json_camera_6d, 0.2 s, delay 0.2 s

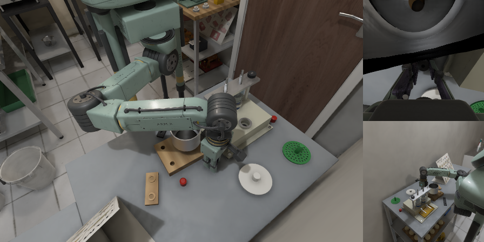R 105 132 637, 6 62 79, 66 -62 44, 25. Base. Camera 609, -6 -62 -78
{"arm": {"position": [0.105, 0.132, 0.637], "rotation": [-0.753, -0.491, 0.439, 0.656, -0.617, 0.435], "gripper": 0.025}, "base": [0.000, 0.000, 0.000]}

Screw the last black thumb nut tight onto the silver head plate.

{"arm": {"position": [0.108, 0.064, 0.579], "rotation": [-0.753, -0.490, 0.439, 0.656, -0.617, 0.436], "gripper": 0.000}, "base": [0.000, 0.000, 0.000]}
